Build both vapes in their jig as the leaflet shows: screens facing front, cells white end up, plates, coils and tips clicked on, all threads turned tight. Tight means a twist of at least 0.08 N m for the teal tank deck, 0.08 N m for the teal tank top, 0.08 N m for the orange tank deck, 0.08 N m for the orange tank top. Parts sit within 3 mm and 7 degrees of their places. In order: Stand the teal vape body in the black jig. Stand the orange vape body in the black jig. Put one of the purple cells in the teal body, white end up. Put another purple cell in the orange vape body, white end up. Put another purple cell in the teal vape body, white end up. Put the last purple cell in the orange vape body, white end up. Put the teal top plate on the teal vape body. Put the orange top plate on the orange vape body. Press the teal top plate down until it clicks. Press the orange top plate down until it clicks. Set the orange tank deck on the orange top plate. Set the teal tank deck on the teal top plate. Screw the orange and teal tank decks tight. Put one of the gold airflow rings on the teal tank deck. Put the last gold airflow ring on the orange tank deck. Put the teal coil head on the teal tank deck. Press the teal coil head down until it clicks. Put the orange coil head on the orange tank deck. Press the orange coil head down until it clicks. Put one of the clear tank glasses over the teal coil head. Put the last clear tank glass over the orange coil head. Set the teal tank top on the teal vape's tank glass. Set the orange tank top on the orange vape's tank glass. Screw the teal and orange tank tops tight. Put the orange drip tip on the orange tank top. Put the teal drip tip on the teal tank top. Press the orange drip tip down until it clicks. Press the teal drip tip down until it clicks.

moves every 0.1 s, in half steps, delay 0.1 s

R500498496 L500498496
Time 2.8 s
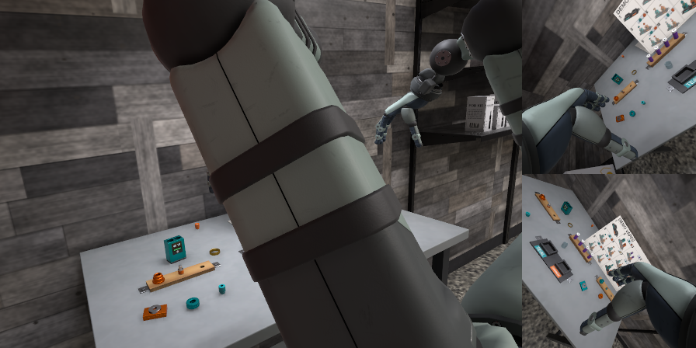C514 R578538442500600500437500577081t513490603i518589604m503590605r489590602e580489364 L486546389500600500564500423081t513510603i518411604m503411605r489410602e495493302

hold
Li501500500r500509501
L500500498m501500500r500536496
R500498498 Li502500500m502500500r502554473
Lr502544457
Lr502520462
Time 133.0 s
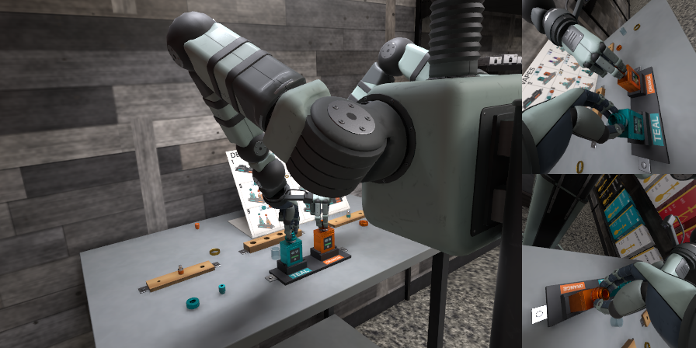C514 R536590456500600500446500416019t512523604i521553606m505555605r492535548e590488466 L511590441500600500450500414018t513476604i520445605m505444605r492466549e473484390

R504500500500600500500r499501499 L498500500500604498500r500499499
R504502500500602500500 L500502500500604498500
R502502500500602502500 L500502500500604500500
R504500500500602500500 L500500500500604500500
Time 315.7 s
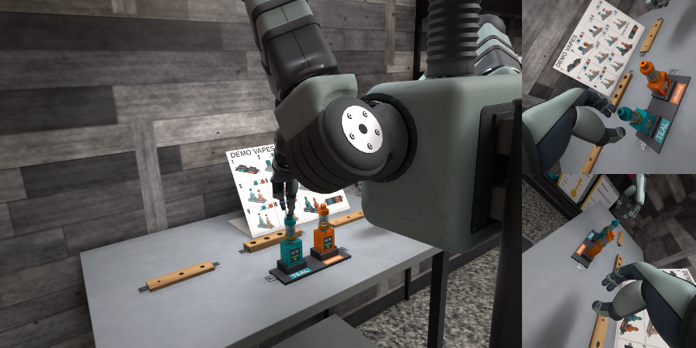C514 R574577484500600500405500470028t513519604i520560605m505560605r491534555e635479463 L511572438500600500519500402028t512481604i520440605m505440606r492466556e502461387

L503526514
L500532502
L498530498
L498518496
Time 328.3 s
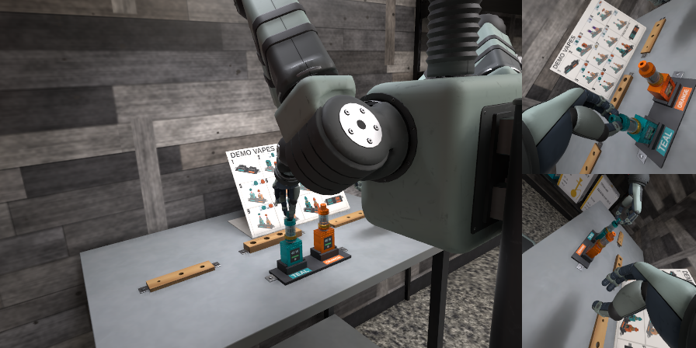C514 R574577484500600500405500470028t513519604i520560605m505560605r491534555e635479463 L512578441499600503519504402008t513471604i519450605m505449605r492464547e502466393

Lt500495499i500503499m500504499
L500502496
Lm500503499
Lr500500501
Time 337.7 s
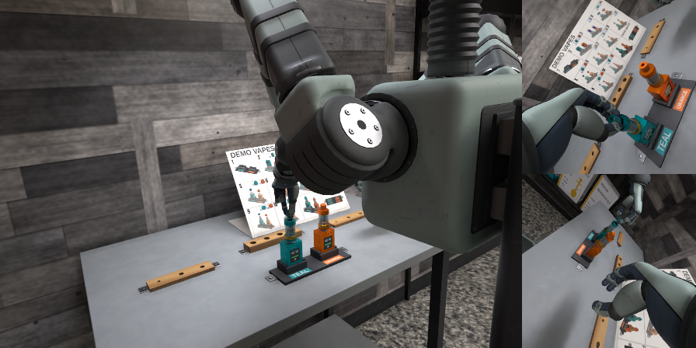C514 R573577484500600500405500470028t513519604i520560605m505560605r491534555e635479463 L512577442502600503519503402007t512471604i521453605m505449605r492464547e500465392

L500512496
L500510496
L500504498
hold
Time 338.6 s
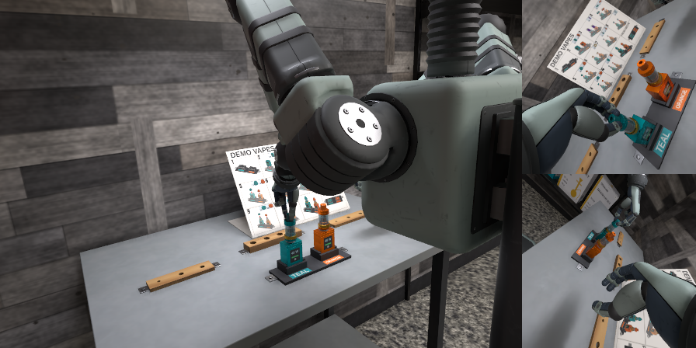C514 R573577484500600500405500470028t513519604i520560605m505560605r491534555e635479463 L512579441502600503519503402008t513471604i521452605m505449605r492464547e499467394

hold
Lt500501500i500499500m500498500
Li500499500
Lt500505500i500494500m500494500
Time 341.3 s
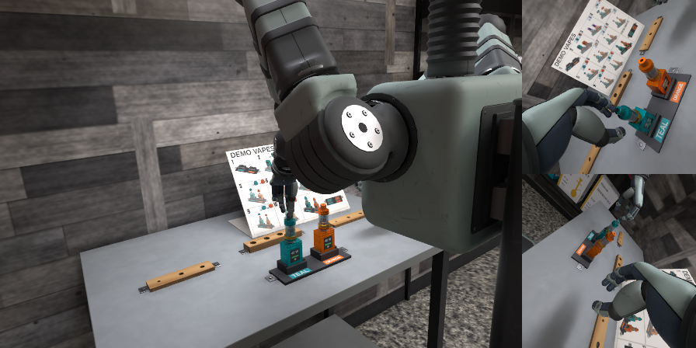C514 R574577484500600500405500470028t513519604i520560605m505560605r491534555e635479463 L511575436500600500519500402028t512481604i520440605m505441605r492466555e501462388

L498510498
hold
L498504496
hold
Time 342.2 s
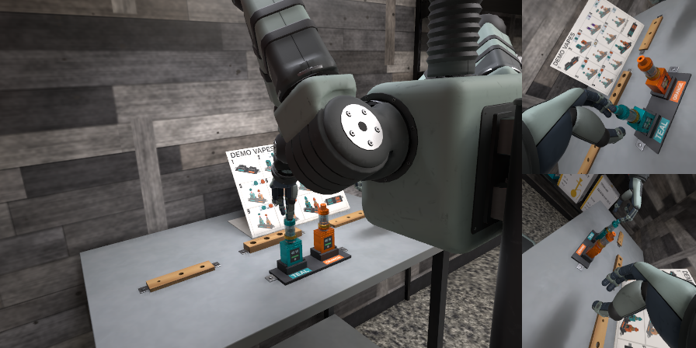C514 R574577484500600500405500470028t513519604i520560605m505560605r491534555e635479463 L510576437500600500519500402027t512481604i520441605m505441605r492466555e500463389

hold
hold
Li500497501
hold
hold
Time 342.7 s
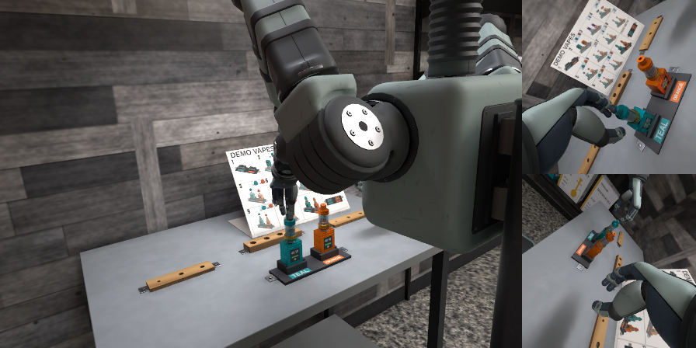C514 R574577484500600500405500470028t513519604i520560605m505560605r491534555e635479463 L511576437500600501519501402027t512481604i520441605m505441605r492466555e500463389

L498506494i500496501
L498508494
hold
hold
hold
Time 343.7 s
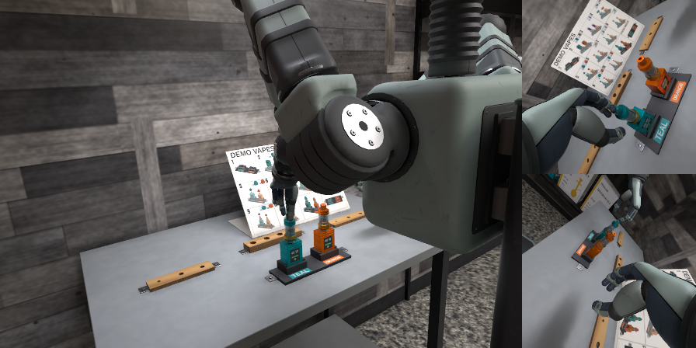C514 R574577484500600500405500470028t513519604i520560605m505560605r491534555e635479463 L511576436500600501519501402028t512481604i520441605m505441605r492466555e500463389

hold
Li500496501
L498510494
Li500496502
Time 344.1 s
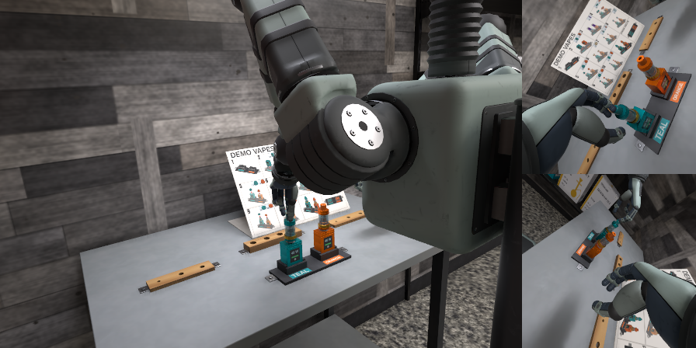C514 R574577484500600500405500470028t513519604i520560605m505560605r491534555e635479463 L511576436500600501519501402028t512481604i520440605m505441605r492466555e500463389

hold
hold
L498510492
L499510490
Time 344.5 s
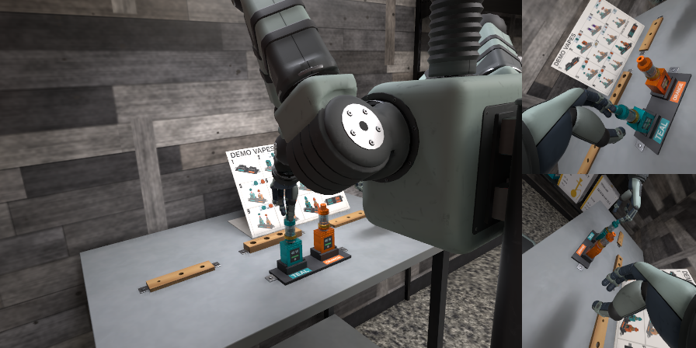C514 R574577484500600500405500470028t513519604i520560605m505560605r491534555e635479463 L511576436500600502519502402028t512481604i520440606m505441605r492466555e500463389

hold
hold
hold
L498512492i501497500
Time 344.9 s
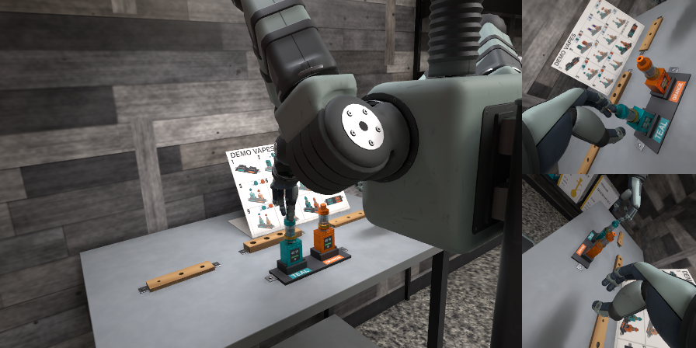C514 R574577484500600500405500470028t513519604i520560605m505560605r491534555e635479463 L511576436500600502519502402028t512481604i520439606m505441605r492466555e500463389

Li501498500
L498512492
L498512492
hold
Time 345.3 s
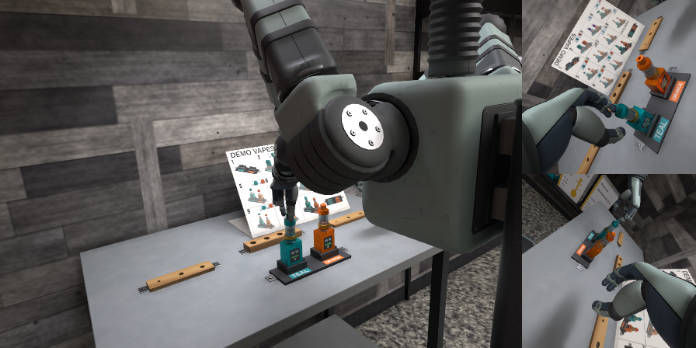C514 R574577484500600500405500470028t513519604i520560605m505560605r491534555e635479463 L511576436500600502519502402028t512481604i520439605m505441605r492466555e500463389

hold
L498512492i500499501
L498514492
hold
hold
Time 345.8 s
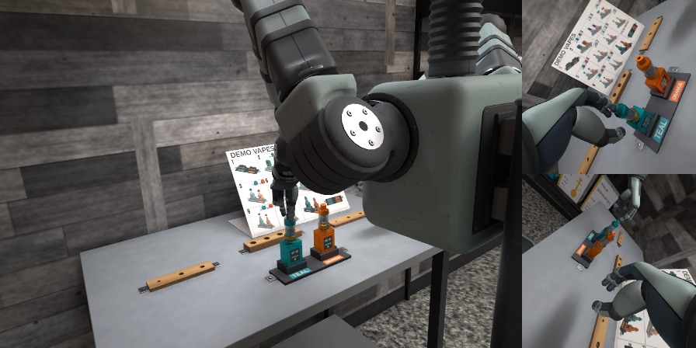C514 R574577484500600500405500470028t513519604i520560605m505560605r491534555e635479463 L511576436500600502519502402028t512481604i520440605m505441605r492466555e500464389

Li499499500
hold
L498510492
L498502494i500500501
L498492494
L498480496
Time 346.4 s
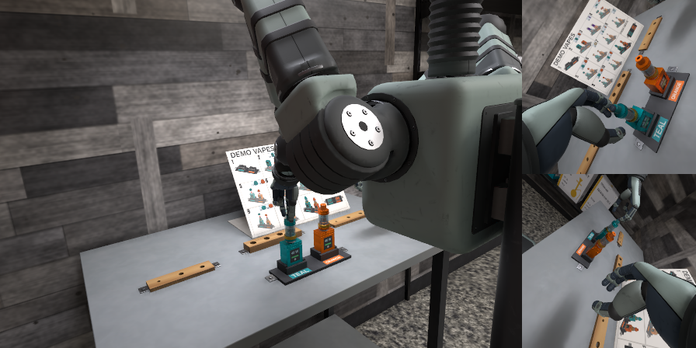C514 R573577484500600500405500470028t513519604i520560605m505560605r491534555e635479463 L511576435500600501519501402029t512481604i520439606m505441605r492466555e500463388

L500472494i500501500
L500478494
Li500501499
hold
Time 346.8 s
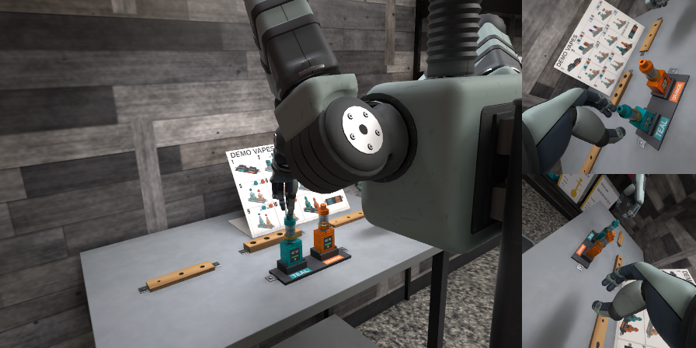C514 R574577484500600500405500470028t513519604i520560605m505560605r491534555e635479463 L511572435500600500519500402028t512481604i520440606m505441605r492466555e501460384

hold
hold
hold
L481502489500512500500t501504500i500495500m500495500
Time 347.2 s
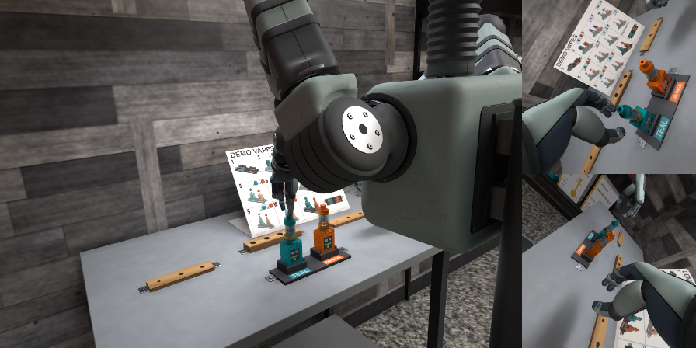C514 R573577484500600500405500470028t513519604i520560605m505560605r491534555e635479463 L511572435500600500519500402028t512481604i520441605m505441605r492466555e501460384

L459504480500528500500t501508500i500492500m500492500
L435508470500540498500t500510500i500490500m500490500
L420510466500548498500
L410512461502556498500
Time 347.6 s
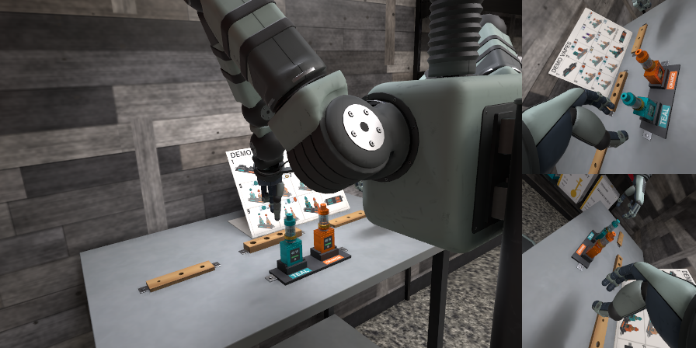C514 R573577484500600500405500470028t513519604i520560605m505560605r491534555e635479463 L499573430500600499494499400046t512490604i520431605m505431605r492466555e476468370

L404512457502564500500
L400512455502568500500
L402512457500568500500
L414510463500558500500
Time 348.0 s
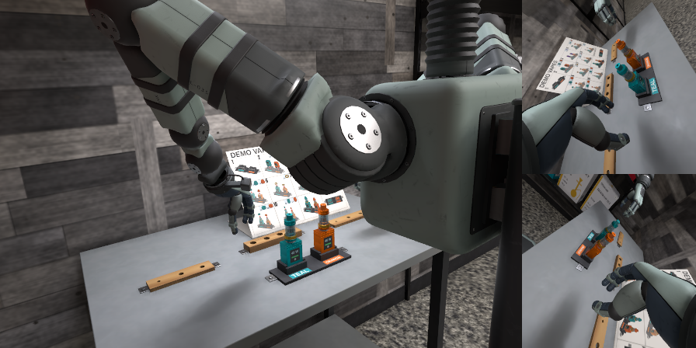C514 R573577484500600500405500470028t513519604i520560605m505560605r491534555e635479463 L478576421500600500449501414049t512491604i520430605m505430605r492466555e462478351

L437508473500542500500
L463504484500526500500
L486500491
L498498496
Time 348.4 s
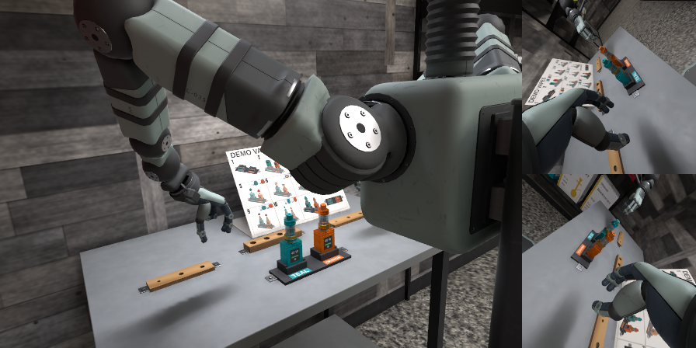C514 R573577484500600500405500470028t513519604i520560605m505560605r491534555e635479463 L468577418501600500432501426049t512492604i520430605m505430605r492466555e461481351

L502498498500500502500
L502500498
hold
hold
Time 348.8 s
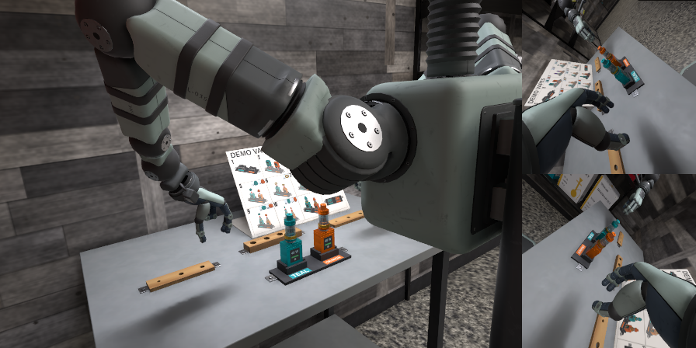C514 R573577484500600500405500470028t513519604i520560605m505560605r491534555e635479463 L468577417500600500432500426049t512492604i520430605m505430605r492466555e461480351

hold
hold
hold
hold
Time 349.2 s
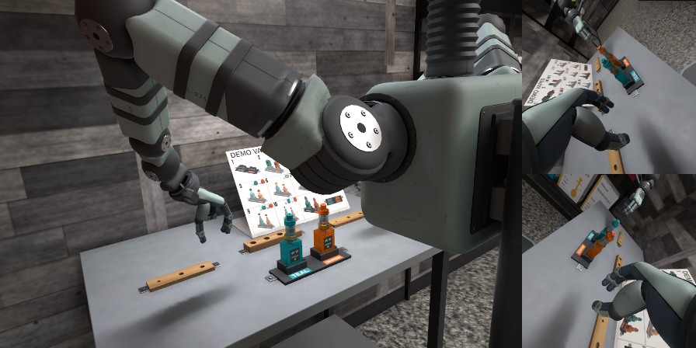C514 R573577484500600500405500470028t513519604i520560605m505560605r491534555e635479463 L468578417500600500432500426049t512492604i520430605m505430605r492466555e461480351

hold
hold
hold
hold
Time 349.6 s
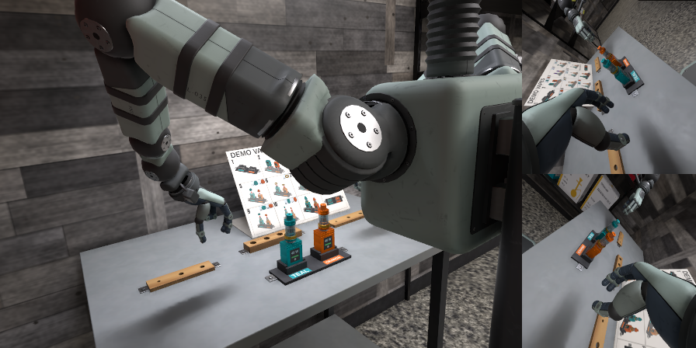C514 R573577484500600500405500470028t513519604i520560605m505560605r491534555e635479463 L468578418500600500432500426049t512492604i520430605m505430605r492466555e461480351

done
